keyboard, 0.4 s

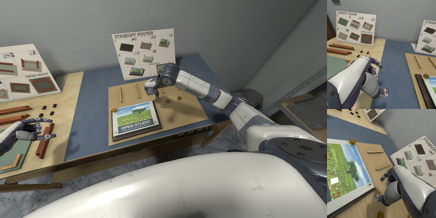R -66 487 419, 0 100 0, -79 0 61, 27, tips 15 17 124, 15 76 125, 7 44 74, -10 40 66, -21 39 59. L -485 434 190, 48 77 42, 66 0 -75, 38, tips 11 -9 124, 21 -88 125, 5 -36 72, -9 -34 63, -20 -35 59. Base. Head -15 56. Camera 584, 0 83 56, 100 0 0

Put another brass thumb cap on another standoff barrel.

R> d68 f37 w23 e7 L> x1
